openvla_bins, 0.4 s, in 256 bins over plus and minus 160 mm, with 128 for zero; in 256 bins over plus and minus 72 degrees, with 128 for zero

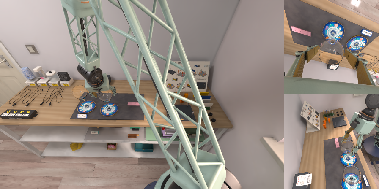R -280 0 889, -8 33 94, -98 13 -13, 121. Base. Camera 784, 0 -74 -67

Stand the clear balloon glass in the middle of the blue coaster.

130 123 113 128 128 128 202 128 128 128
